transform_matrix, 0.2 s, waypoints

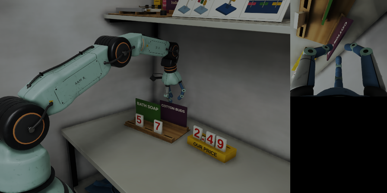R 745 -60 1014, 24 -2 -97, 97 -10 24, 36, tips 0 -26 147, 23 13 147, -23 13 147. Base. Camera -326 -604 1451, 78 52 -34, 55 -83 0
matrix: 0.098 0.965 0.242 0.745 0.995 -0.096 -0.020 -0.060 0.004 0.243 -0.970 1.014; gripper: 0.036; thumb: 0.000 -0.026 0.147; index: 0.023 0.013 0.147; middle: -0.023 0.013 0.147
base: 0.000 0.000 0.000

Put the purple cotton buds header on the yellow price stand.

matrix: 0.091 0.966 0.242 0.749 0.996 -0.091 -0.012 -0.061 0.010 0.242 -0.970 0.997; index: 0.024 0.013 0.147; middle: -0.022 0.013 0.147
